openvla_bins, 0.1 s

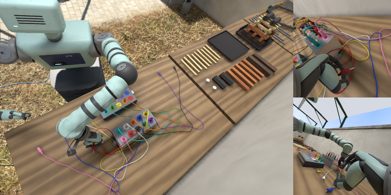R -527 81 619, 65 15 75, 76 2 -66, 11, tips 14 23 90, 14 56 92, 5 36 62. L -252 232 650, -34 69 64, -85 6 -52, 1, tips 14 -28 90, 17 -47 92, 6 -36 55. Base. Camera 1584, 14 -46 -88

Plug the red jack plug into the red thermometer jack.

128 128 128 128 128 128 33 128 128 128 128 128 128 128 128 128 127 121 126 142 108 124 0 128 126 127 128 129 127 128 128 127 128 128 128
